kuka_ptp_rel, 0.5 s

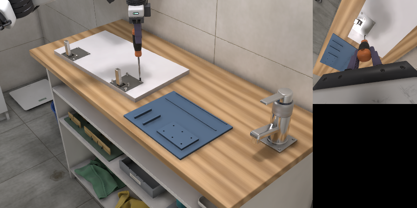R joints -53 105 92 62 75 95 11, 834 236 201, 0 0 -100, 34 94 0, 31. Torso joints 610. Camera 481 -944 778, 27 78 -57, 94 -35 -4

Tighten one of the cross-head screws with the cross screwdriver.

PTP_REL {A1 -0.22, A2 2.25, A3 3.87, A4 -0.12, A5 -3.73, A6 -2.32, A7 -61.41}
GRIP(21.7)
